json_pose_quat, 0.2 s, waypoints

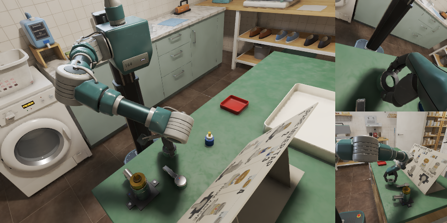R 513 -80 44, -2 -2 -100, -96 29 1, 45, tips 16 17 124, 24 77 125, 6 77 125, -10 43 56, -22 41 51. Camera 955 -288 602, -70 36 -62, 54 84 -12
{"arm": {"position": [0.513, -0.080, 0.044], "rotation": [0.013, 0.596, -0.803, 0.001], "gripper": 0.045, "thumb": [0.016, 0.017, 0.124], "index": [0.024, 0.077, 0.125], "middle": [0.006, 0.077, 0.125], "ring": [-0.010, 0.043, 0.056], "little": [-0.022, 0.041, 0.051]}}

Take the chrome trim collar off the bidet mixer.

{"arm": {"position": [0.512, -0.081, 0.020], "rotation": [0.009, 0.596, -0.803, 0.000], "gripper": 0.030, "thumb": [0.018, 0.056, 0.111], "index": [0.022, 0.056, 0.120], "middle": [0.005, 0.056, 0.118]}}
